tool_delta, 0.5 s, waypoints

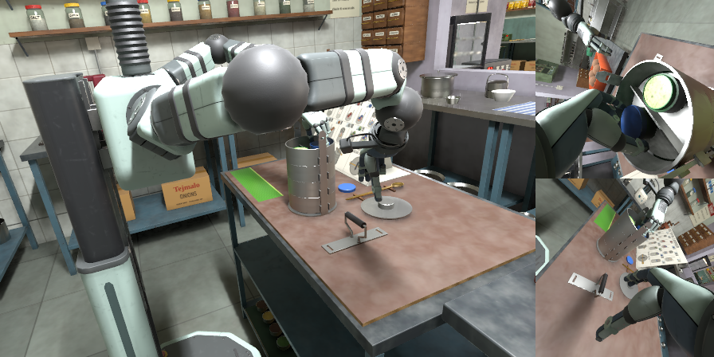R 185 292 635, 1 100 1, 0 -1 100, 81, tips 13 -10 103, 20 89 104, 5 90 105, -8 34 55. L 124 285 951, 24 96 12, -45 0 89, 43, tips 12 -1 105, 13 -77 105, 5 -36 62, -8 -34 55. Base. Camera 1268, -3 37 93, 100 9 0

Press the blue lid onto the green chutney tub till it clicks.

R500500500t500499500i500501500r500500500 L496501486500500500485t500488500i500512500m500500500r500500500 B500500499
